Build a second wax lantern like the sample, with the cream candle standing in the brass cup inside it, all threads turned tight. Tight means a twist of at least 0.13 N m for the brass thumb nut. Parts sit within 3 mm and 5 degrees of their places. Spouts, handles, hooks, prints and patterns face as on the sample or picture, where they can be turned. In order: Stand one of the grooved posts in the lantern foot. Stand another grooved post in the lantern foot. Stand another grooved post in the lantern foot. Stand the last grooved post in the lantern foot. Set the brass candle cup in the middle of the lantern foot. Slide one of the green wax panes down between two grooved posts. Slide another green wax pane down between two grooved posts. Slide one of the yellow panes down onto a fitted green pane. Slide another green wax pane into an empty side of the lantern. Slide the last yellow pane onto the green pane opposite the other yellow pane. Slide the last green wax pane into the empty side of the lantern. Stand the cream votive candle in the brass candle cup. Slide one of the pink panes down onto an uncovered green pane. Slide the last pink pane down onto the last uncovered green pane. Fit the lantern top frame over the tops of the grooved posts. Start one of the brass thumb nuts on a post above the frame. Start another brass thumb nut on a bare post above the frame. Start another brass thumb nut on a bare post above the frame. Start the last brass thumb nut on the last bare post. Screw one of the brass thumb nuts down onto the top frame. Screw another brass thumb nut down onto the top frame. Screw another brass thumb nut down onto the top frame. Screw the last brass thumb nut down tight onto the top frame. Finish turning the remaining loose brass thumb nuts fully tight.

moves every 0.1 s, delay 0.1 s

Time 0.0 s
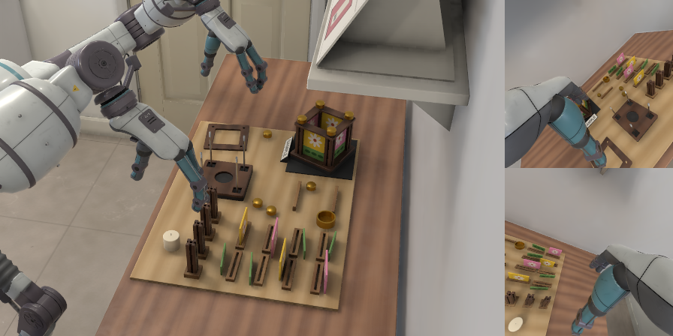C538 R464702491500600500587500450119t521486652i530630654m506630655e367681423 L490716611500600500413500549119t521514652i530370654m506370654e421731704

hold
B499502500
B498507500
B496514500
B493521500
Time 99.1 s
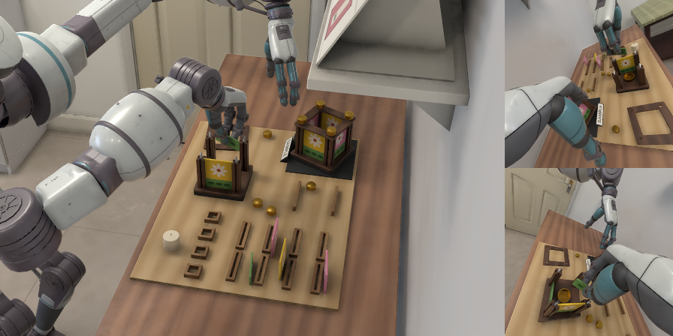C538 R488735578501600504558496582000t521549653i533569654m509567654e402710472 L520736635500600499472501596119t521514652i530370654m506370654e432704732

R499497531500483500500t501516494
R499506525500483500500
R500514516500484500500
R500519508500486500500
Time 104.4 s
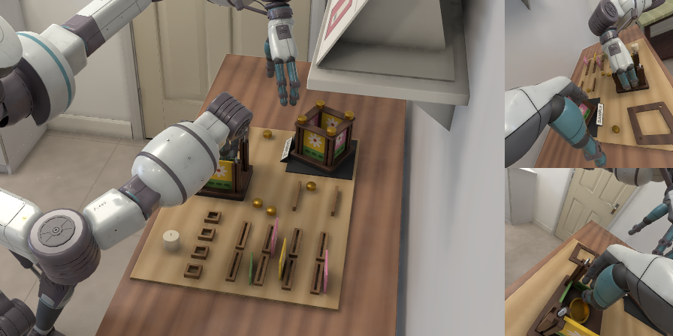C538 R487765594497600506514494599011t521542653i534573654m509573655e413736485 L520736636500600499472501596119t521514652i530370654m506370654e431704732

R500478500500501500500t500499501
R500466501500507500500m500501500
R500459500499514500500t500502500i500501500e495468494
R500457497499518500500m500501500e492462491
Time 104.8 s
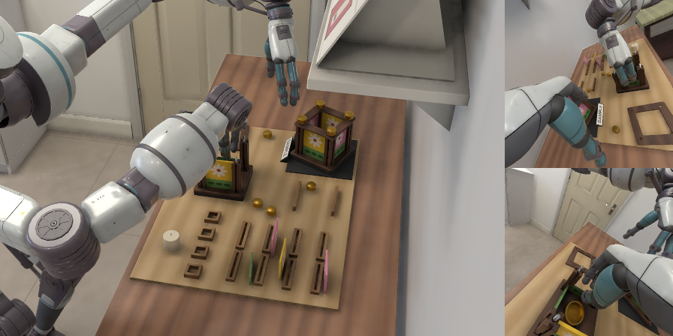C538 R488757593497600507519494598012t521541654i534573654m509573655e413730485 L520736635500600499472501596119t521514652i530370654m506370654e431704732

R502459493500519499500t500500499i500502501m500502500e489465488
R504467486500519499500t500498500i500502501m500502500e487470486
R507475481500519500500t500498500i500502500m500502500e486474486
R510484474500519500500e484478484
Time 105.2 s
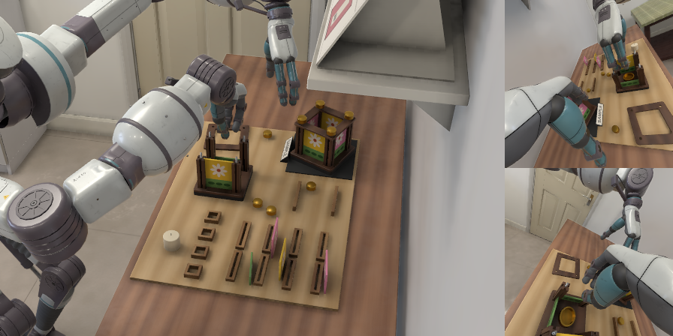C538 R488740590500600506545495589014t521541653i534575655m509575655e409715480 L520736636500600499472501596119t521514652i530370654m506370654e432705732

R512492469500519500500
R514502462500520500500
R516509458500520500500
R517512455499519499500e482496480
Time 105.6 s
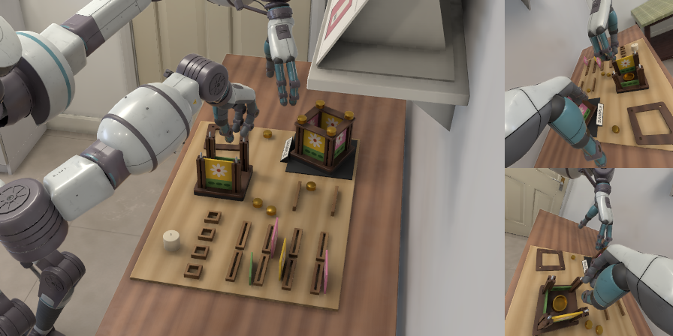C538 R493736577501600506569495573016t521540653i534576655m509576655e402708473 L520736636500600499472501596119t521514652i530370654m506370654e431704732

R517513454499519499500e482493482
R517512454499519500500
R516513455499519500500
R517512455499519499500
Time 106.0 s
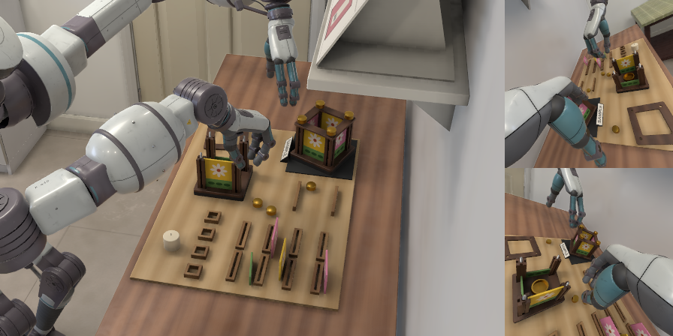C538 R501741558502600505586496550016t521540653i534576655m509576655e395707465 L520737635500600499472501596119t521514652i530370654m506370654e432705732

R517514454499520499500e489497490
R517513454499520500500e491498492
R517513454499519500500e492499493
R517514454499519500500e495501495
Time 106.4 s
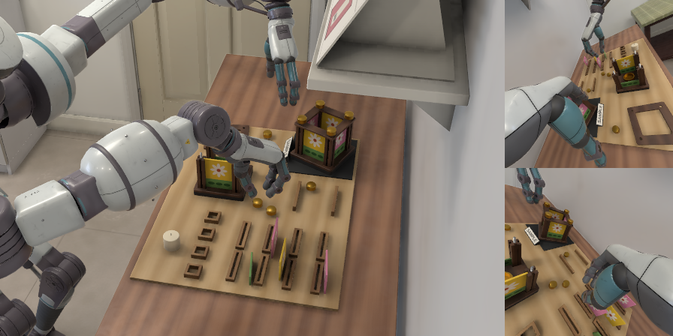C538 R508746538503600503597496523016t521540653i534576655m509576655e390706460 L520736635500600499472501596119t521514652i530370654m506370654e431705732

R517514455499519499500e496501496
R517514457499519499500e498501498
R516512459499518500500
R512509469499514500500
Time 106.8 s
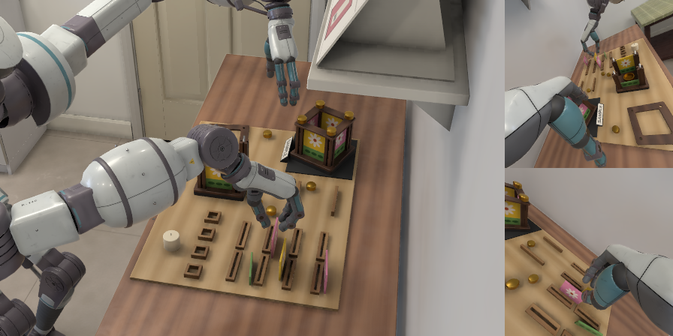C538 R516752518504600502600496495016t521540653i534576655m509576655e389707459 L520736635500600499472501596119t521514652i530370654m506370654e431705732

R508506480499509500500
R504503491
hold
hold
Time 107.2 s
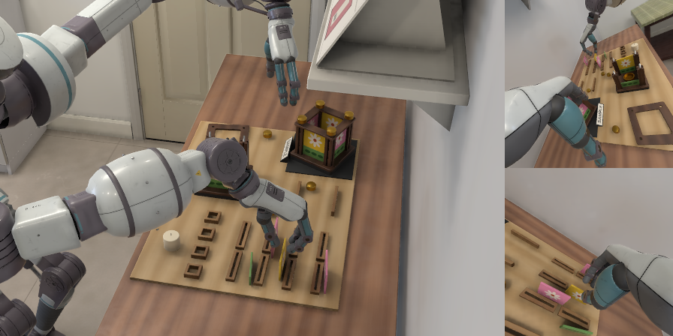C538 R519755508504600501598496480016t521540653i534576655m509576655e389708459 L520736635500600499472501596119t521514652i530370654m506370654e432705732

hold
R499506501
R499511501500500499500e500503498
R499513501e499502498
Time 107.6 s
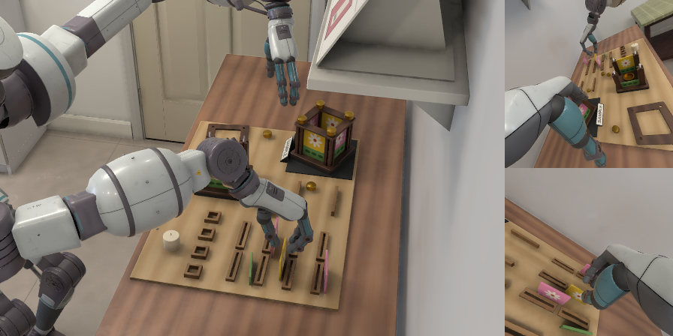C538 R519756509504600500598496480016t521540653i534576655m509576655e389708459 L520736636500600499472501596119t521514652i530370654m506370654e432705732

R500511500
R500512500
R500510500
R500506500
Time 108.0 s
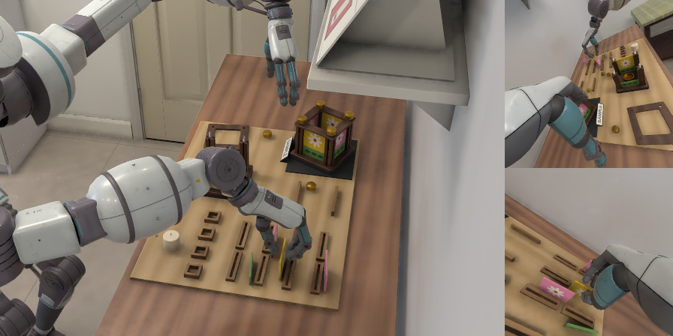C538 R519761509505600500598495480016t521540653i534576655m509576655e389710458 L520736636500600499472501596119t521514652i530370654m506370654e431704732

hold
R500500500
Rt500504500i500497500m500496500
Rt500506500i500495500m500495500
Ri500495500m500495500
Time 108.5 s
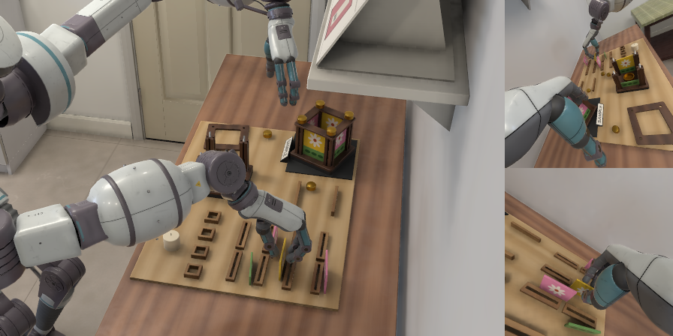C538 R519763509505600500598495480014t521541653i534576655m509575655e389711458 L520736636500600499472501596119t521514652i530370654m506370654e431704732

Rt500505500i500495500m500495500
Rt500505500i500495500m500495500
Rt500505500i500494500m500495500
Rt500503499i500498499m500498499
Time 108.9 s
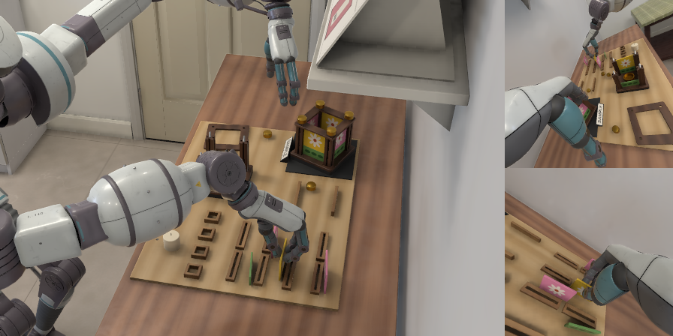C538 R519763509505600500598495480002t521547654i534569655m509569655e389711458 L520736636500600499472501596119t521514652i530370654m506370654e431704732

Rt501510496i499496498m500496497
Rt502517494i498494497m499494496
Rt502518493i498492497m499492496
hold
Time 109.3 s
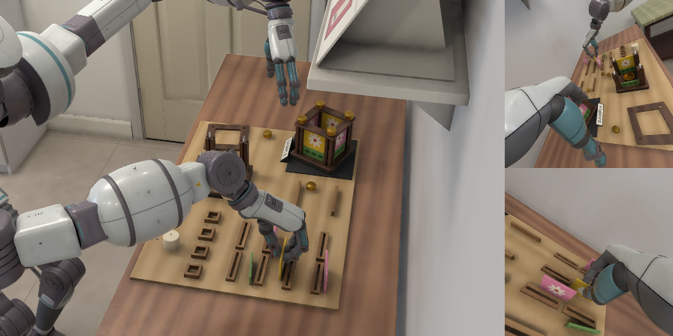C538 R519763509505600500598495480000t521548653i534568655m509568654e389711458 L520736636500600499472501596119t521514652i530370654m506370654e431704732

R500495500
R500487500500499500500i498491497
R500476501499494500500
R499465503499488500500e496488500
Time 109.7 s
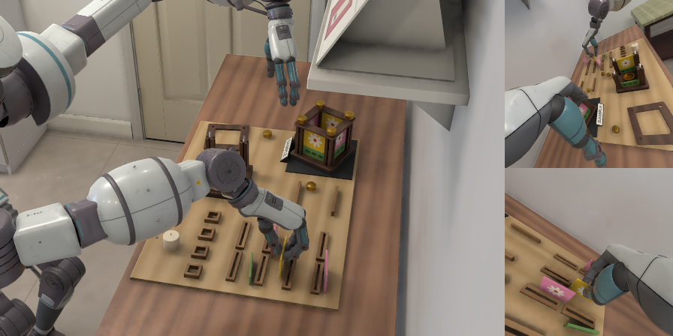C538 R519760509505600501598495481000t521549653i534568655m509568654e389710458 L520736635500600499472501596119t521514652i530370654m506370654e431704732

R497460507500484500500e496487500
R495459512501482500500e498489501
R493466520501481501500
R491471527500480501500
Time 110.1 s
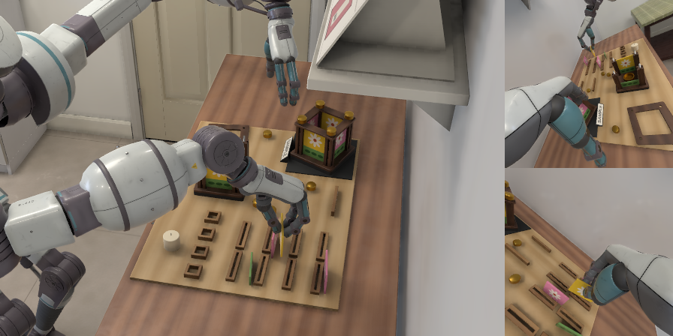C538 R518745512505600501600495503000t521549653i533568655m509568654e388705458 L520736636500600499472501596119t521514652i530370654m506370654e431704732

R488479535500480500500
R485485541500481500500e505499505
R483489546501481501500e507500507
R482491548501480501500e510501509
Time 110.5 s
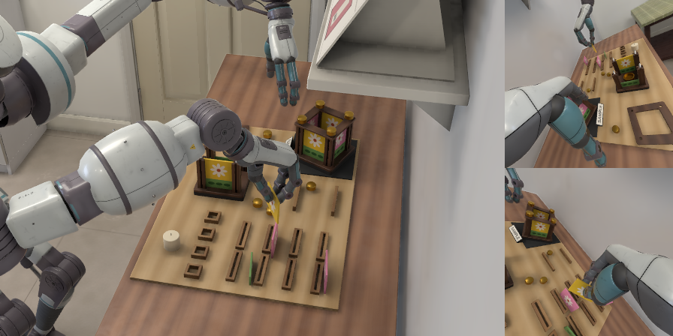C538 R513735526504600502595495531000t521549653i533568655m509568654e389704460 L520736636500600499472501596119t521514652i530370654m506370654e431704732

R482492549501480501500
R482491550501481500500
R482494550500481501500
R482493549500481501500e515502516
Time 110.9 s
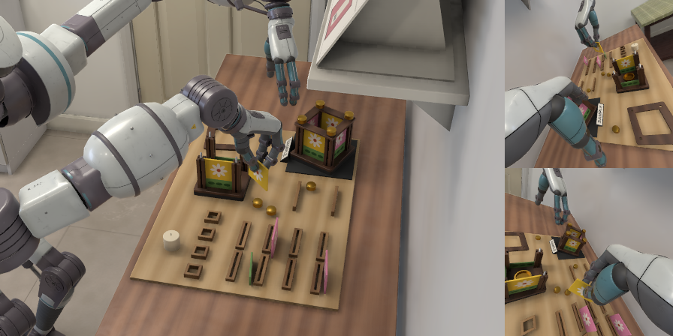C538 R505731547503600504582495557000t521549653i533568655m509568654e394705464 L520736636500600499472501596119t521514652i530370654m506370654e431704732

R482492550501480501500e517501519
R482492550501481501500e518501521
R482492549500481501500
R482492549500481500500
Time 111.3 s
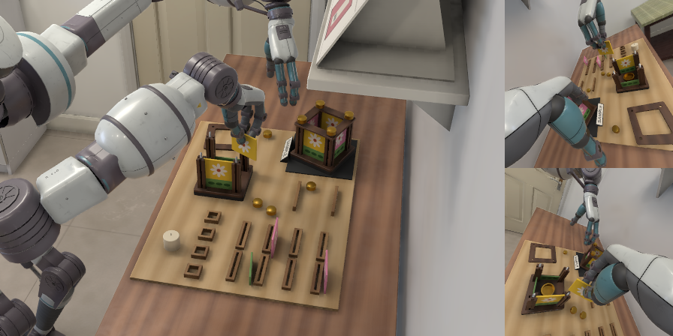C538 R497727568502600504562496578000t521549653i533568655m509568654e401706472 L520736635500600499472501596119t521514652i530370654m506370654e431704732

R483495547501481500500
R484500543501480501500e519507526 Le500501500
R488510533500482501500
R493519519500485500500
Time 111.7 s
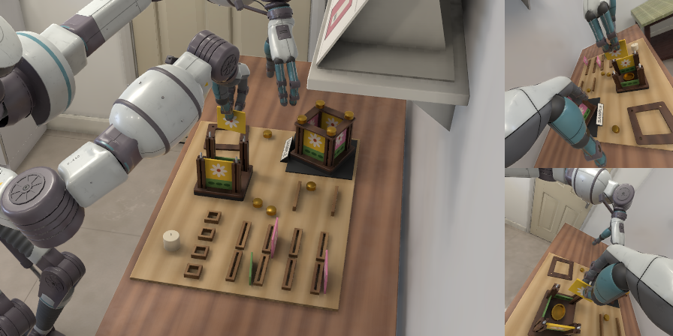C538 R489725588500600505537495593000t521549653i533568655m509568654e410708483 L520736636500600499472501596119t521514652i530370654m506370654e431704732

R497520508501489500500
R500511501501495501500
hold
hold
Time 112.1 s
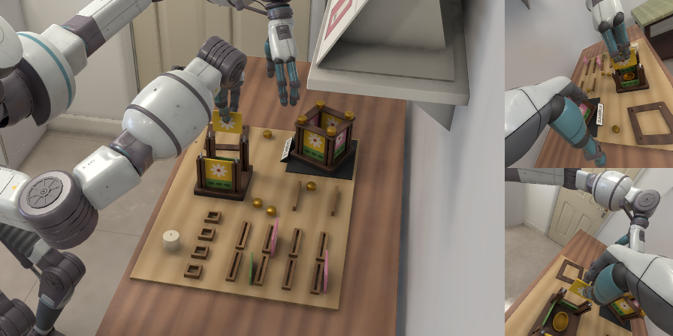C538 R488732594499600505521495598000t521549653i533568655m509568654e413714487 L521736635500600499472501596119t521514652i530370654m506370654e431704732

hold
hold
R502505499501499504500
R503509498503497508500
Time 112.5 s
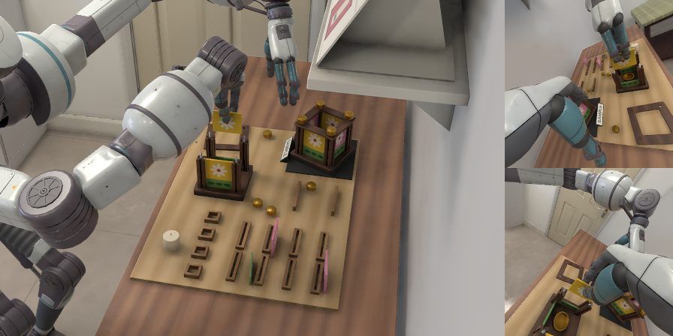C538 R487732594499600505521495598000t521549653i533568655m509568654e413714488 L520736636500600499472501596119t521514652i530370654m506370654e431704732

R504510498503498507500
R503508499501500504500
R501506500500500502500
R499504500
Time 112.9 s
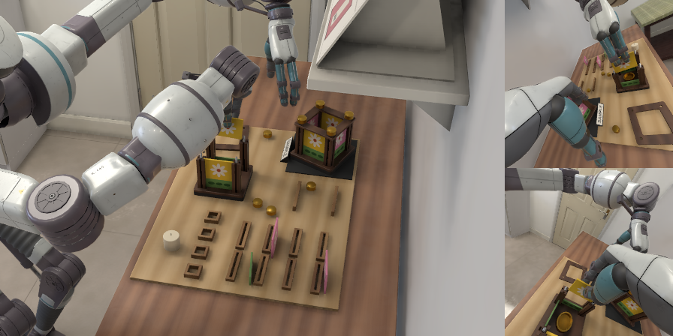C538 R489736593490599508520494598000t521549653i533568655m509568654e415719490 L521737635500600499472501596119t521514652i530370654m506370654e431704732

R500503500
R502503499
R502503499
R501502500
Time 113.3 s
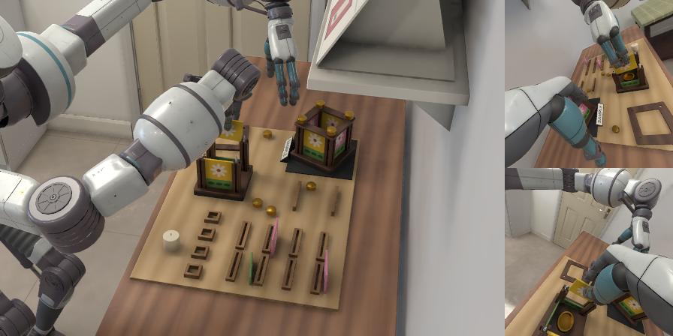C538 R489737593489599508519494598000t521549653i533568655m509568654e416720490 L520736636500600499472501596119t521514652i530370654m506370654e431704732

R499503501500500498500e499498498
R498505501499500496500e497498495
R496506500499500494500e496499492
R495506500499500494500
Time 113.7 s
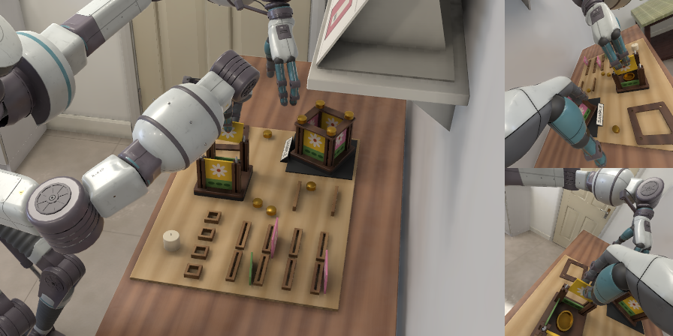C538 R488738593492599507519494598000t521549653i533568655m509568654e415719489 L520736636500600499472501596119t521514652i530370654m506370654e431704732

R496503501500500496500
R498501500500500498500
R500500500
hold
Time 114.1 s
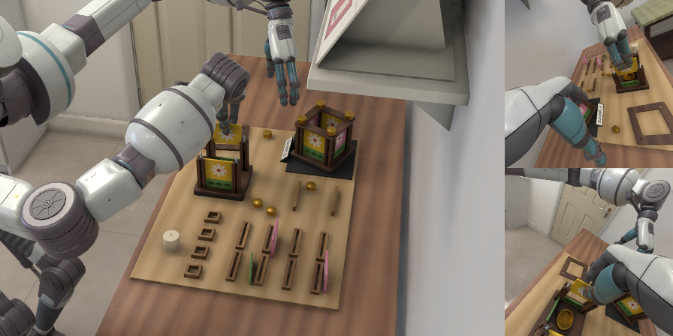C538 R487740593498600507519494598000t521549653i533568655m509568654e413720486 L520736635500600499472501596119t521514652i530370654m506370654e431704732

R500501500
R500509500
R500517500
R500523500
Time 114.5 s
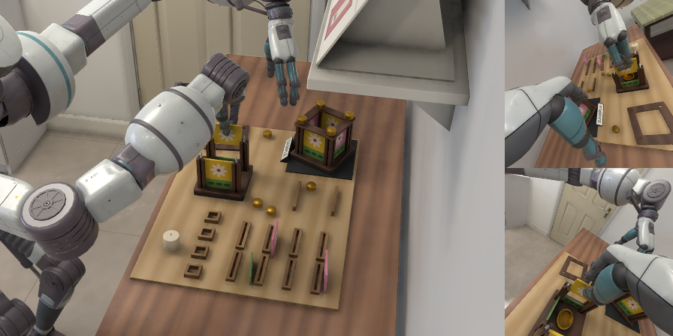C538 R487741593498600507519494598000t521549653i533568655m509568654e413721486 L520736636500600499472501596119t521514652i530370654m506370654e431704732

R500523500e498511495
R500519500
R500511500t502512496i499493497m500494497
R500505500t500504499i500498499m500498499
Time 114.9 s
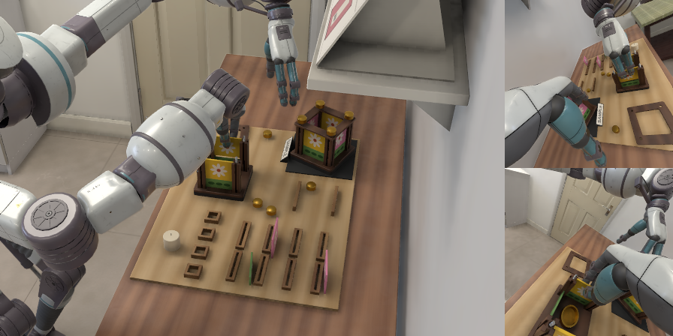C538 R487751593498600507519494598000t521549653i533568655m509568654e413726484 L520737635500600499472501596119t521514652i530370654m506370654e431705732

Rt500499500i500501500m500501500
hold
Ri500501500m500501500
Rt500499500i500501500m500501500
Rt500497500i500503500m500503500
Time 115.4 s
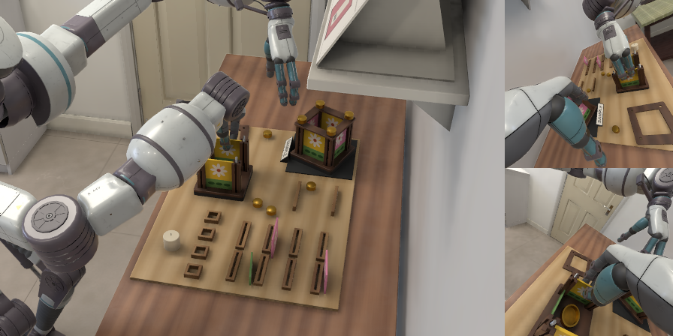C538 R487752593498600507519494598002t521547653i534569655m509569654e413726484 L520736636500600499472501596119t521514652i530370654m506370654e431704732

Rt500495500i500506500m500505500
Ri500504500
Rm500502500
hold
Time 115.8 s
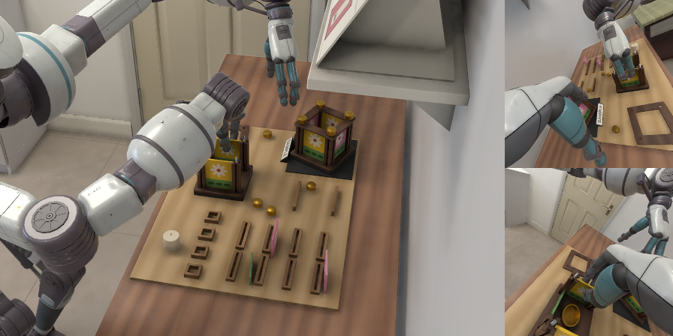C538 R487752593498600507519494598011t521543653i534574655m509574654e413727484 L520736636500600499472501596119t521514652i530370654m506370654e431705732

hold
R500490500
R500479500500502500500
R500470498500507500500e497478498
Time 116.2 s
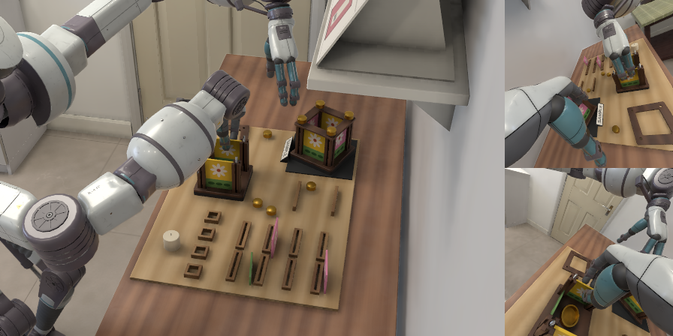C538 R487749593498600507519494598012t521542653i534574655m509574654e413726485 L520736635500600499472501596119t521514652i530370654m506370654e431705732

R500468494500512500500t501498500i500502500m500502500e492472492
R502472484500516500500
R504482473500518500500
R507494462500518500500
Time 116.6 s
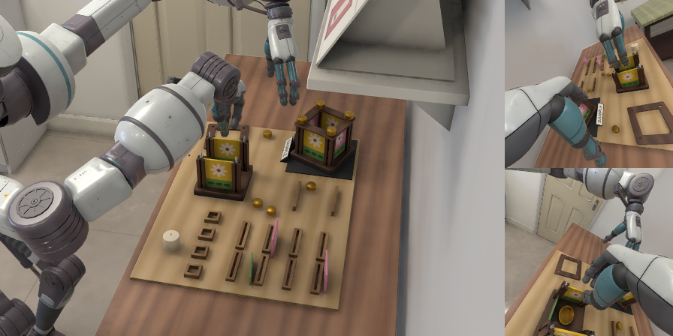C538 R488737589499600507538494593015t522540653i534576655m509576654e410716481 L520736636500600499472501596119t521514652i530370654m506370654e431704732

R508503454499518500500
R508509451499519500500e474495469
R508509450500519500500e473495470
R508508451500518500500e474496473
